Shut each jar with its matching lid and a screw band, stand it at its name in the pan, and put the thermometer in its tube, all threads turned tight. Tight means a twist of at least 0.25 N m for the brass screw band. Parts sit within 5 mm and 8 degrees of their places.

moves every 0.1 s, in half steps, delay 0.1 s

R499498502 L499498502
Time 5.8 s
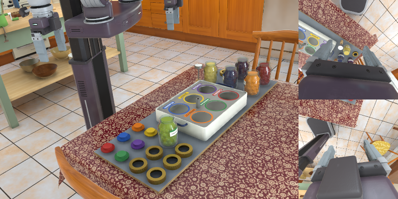C529 R413582484500600499469499405094e428478535 L520594585500600500531500595094e495484623

B499495497
B498483489
R498500499 L498500499 B496470481
B495463476
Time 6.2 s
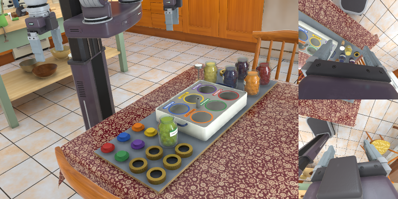C529 R409581482500600499467499406094e426478533 L518594581499600500533501594094e494484620

B495466478
B496477485
hold
hold
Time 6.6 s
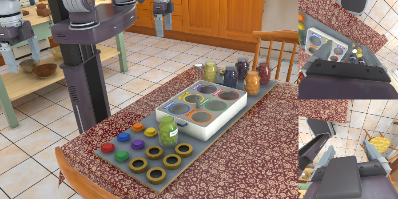C529 R393583470500600500462500408094e414478522 L508594563500600501538499592094e487483604

hold
hold
hold
hold
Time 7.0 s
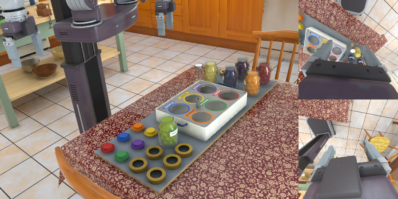C529 R396581473500600499462499408094e415478522 L510594566499600500538500592094e488483605

hold
hold
hold
hold
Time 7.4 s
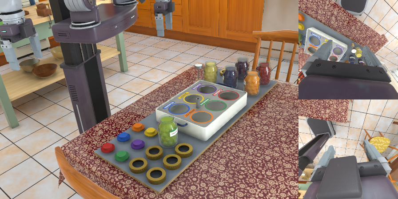C529 R395582472500600499462500408094e414478522 L509594565500600500538500592094e487484604

hold
R498508499e499508497 L498506499e499508497
R499520502e500520500 L499520502e500520500
R501532503e500536500 L501534503e500536500
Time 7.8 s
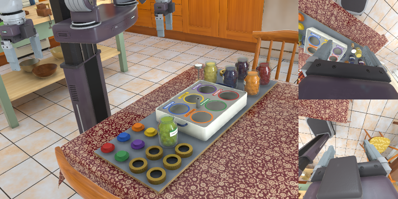C529 R395583472500600500462500408094e414479522 L509595565500600500538500592094e487484604

R501542503e499544497 L501546503e501546498
R501552503e497548492 L501554503e503550493
R501550503e498546495 L499548502e503546495
R499542502e500544500 L499540502e500542500
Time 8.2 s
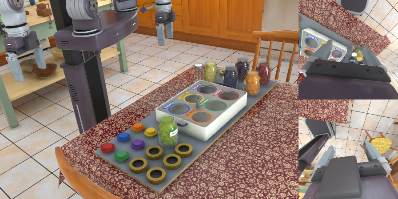C529 R395594472500600500462500408094e414487521 L509606565500600500538500592094e488493604

R499538502e500544500 L501540503e499542502
R500540504e500544500 L500542504e500544500
R501542503e499544497 L501542503e500544500
R501538503e500542500 L499540502e498542499
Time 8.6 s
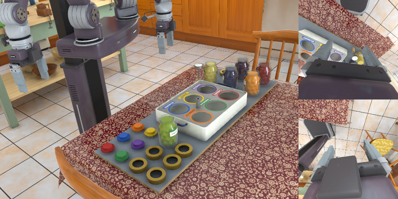C529 R395603472500600499462499408094e414497521 L509615565500600500538500592094e488502604

R501536503e500542500 L499538502e497540501
R499528502e502538505 L499530502e496536505
R499514502e502524505 L501514503e497522505
hold
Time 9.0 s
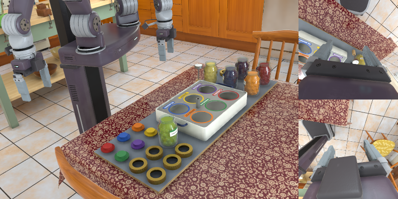C529 R395610472500600500462500408094e414505521 L509622565500600500538500592094e488511604

hold
hold
hold
R504482502 L502504501498526499500
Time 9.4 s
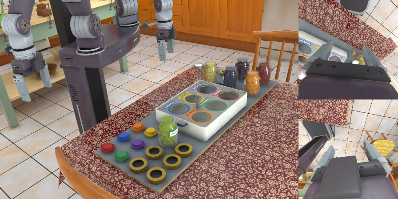C529 R395610472500600499462499408094e414506522 L509622565500600500538500592094e487512604

R510468503 L504508502498554499500
R533476500500504500500 L503512504497576496500
R556494498500506500496 L505514503497590496500
R569508496500506500500 L506514501497596496500
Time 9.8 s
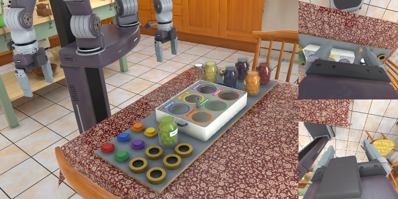C529 R400606472500600499460499408092e417505524 L510624565501600498573500568094e488512604

R571512495500506500500 L506514501498596495500
R573514495500506500500 L504516502499596493500
R575516496501506498497 L504514502499596493500
R576518495499506497500 L505514503499596493500
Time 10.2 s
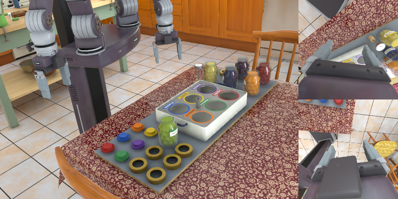C529 R415609470499600500456499410087e422505523 L511628565503600496600497504094e489514603

R576518495498506499500 L505514503499596493500
R576516495500506500500 L505514503500596491500
R576516495501506498496 L505514503500596491500
R576516495499506497500 L504514502501598489500
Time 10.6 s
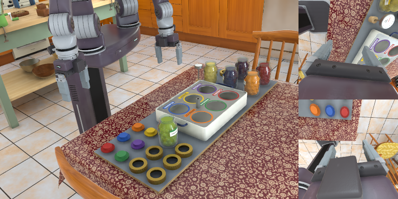C529 R432613469499600500452499412083e429506520 L512631565505600493578492438094e490515602

R576516495499506497500 L504514502499596488500
R576518495499508497500 L504514502500596487500
R576518495498508499497 L505516503498594481500
R576518495500510500500 L506518501493592477500
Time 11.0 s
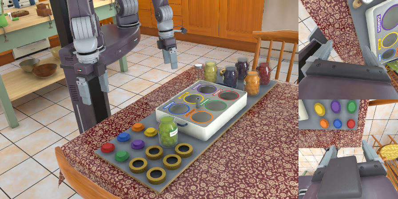C529 R448617467500600500447500415080e436509516 L513634565507599489517488402094e491517601

R573516495501510498500 L508518497489586472500
R560512496499508497500 L510516498486564469500
R544508497498506499500 L510514498482542469500
R536506500498504499500 L512512499479530470500
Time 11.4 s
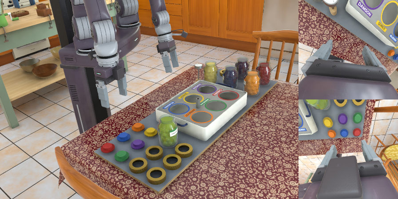C529 R462620466499600500442500419080e444513513 L515639564517595474461482410094e492519601

R537508498501506498496 L510512498477528469500
R550512498501508498500e512508490 L512516493458516462500e512556488
R564514496498510499500e517508493 L517520488439506452500e524602474
R573516495498512499500 L517518488430514448500
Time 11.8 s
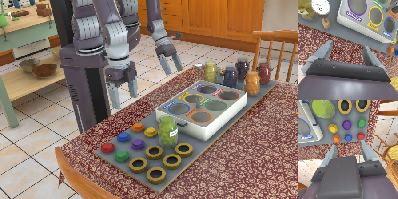C529 R472623465500600500438500422076e449516511 L518642562534578448442474423094e494525600

R574516494500514500496 L512516493432528447500
R560512496500512500500 L504512497448532460500
R543508499500508500500 L497508501468532474500
R530504499499506497500e511508496 L494504499483532481500e538548554
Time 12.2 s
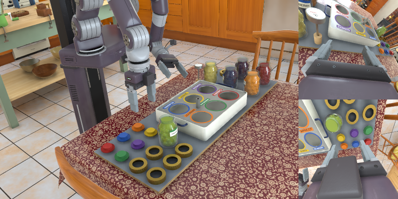C529 R486626464499600500431500428072e458521509 L521646560540538417420469448094e506555599

R527504500499506497500e506504496 L494506499488534483500e503530577
R527504500500506500500e519514494 L494506499489534481500e484528583
R539508497500510500500e528522493 L494508499489548477500e492538585
R555512496500512500497e516514494 L490512497489570468500e513550575
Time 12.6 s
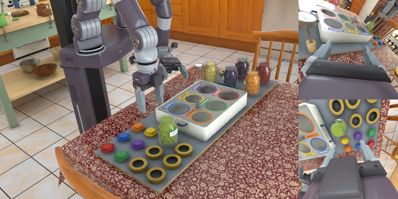C529 R494628463500600500427500432072e463525507 L519647559517523404405480478094e508565617

R555512498500512500500e521516494 L491514505490570466500e527548551
R543508499500510500500 L494514508493556474500
R525504499 L495508506496536485500
R509500500 L494502504499516493500
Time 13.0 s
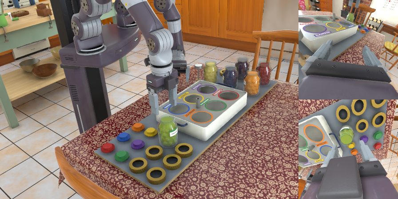C529 R503630462499600500422500437069e468529506 L518650560482517403402498517094e512573624

L495498502499506497500
L499498502
hold
hold
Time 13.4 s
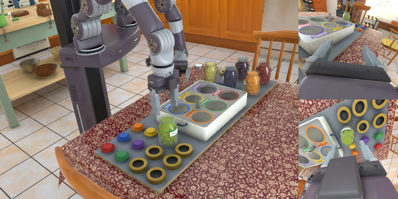C529 R503630462500600500422500437069e469530506 L517650560478517404402500522094e514574624

hold
hold
R499496502
R498494504 L496496503
hold
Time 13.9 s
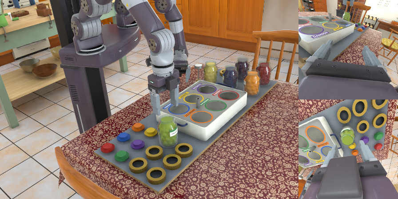C529 R503630462500600500422500437069e469530506 L517650560478517404402500522094e514574624

hold
hold
R498504504
R500528504498502499500
R501552507
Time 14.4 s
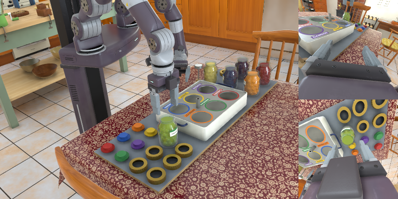C529 R503630462500600500422500437069e469529506 L517650560478517404402500522094e514573624

R502556505
R501544503
R499524502
R496510503
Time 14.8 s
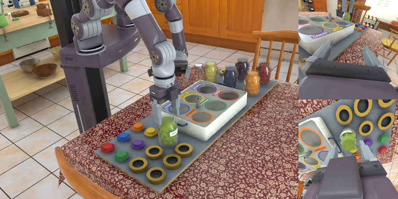C529 R504641463500600500422500438069e471535503 L517650560478517404402500522094e514573624

hold
hold
R499496502500500500470
hold
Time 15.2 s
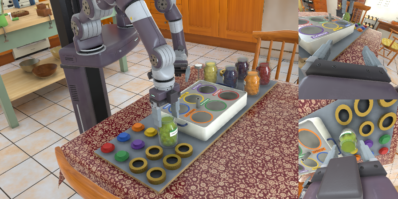C529 R503643463500600500422500438069e472536503 L517650560478517404402500522094e514573624

hold
hold
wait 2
R499468502
R499438502
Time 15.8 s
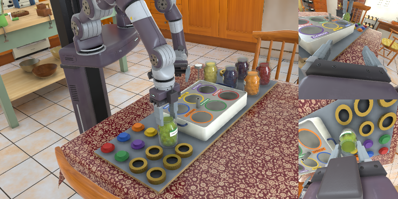C529 R504643463500600500422500438052e472536503 L517650560478517404402500522094e514573624

R501414507
R500404513498498499500
R503402526498494499500
R505408540500492500500
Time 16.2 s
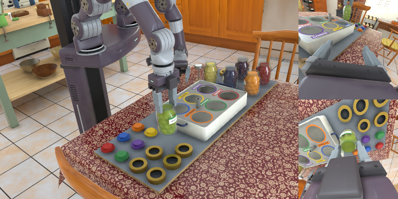C529 R504628464500600500422500437052e468527508 L517650560478517404402500522094e514573624

R507426563500488500500
R511446583500484500500
R512474599500480500500
R512496608500478500500
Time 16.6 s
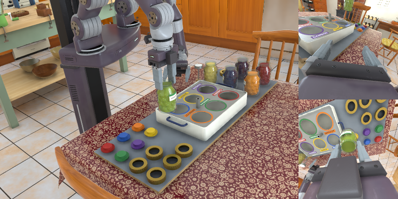C529 R505613476500600499428500431052e465516519 L517650560478517404402500522094e514573624

R513510611502474501500
R513516611502472501500
R513518611502472501500
R513516611502470501500
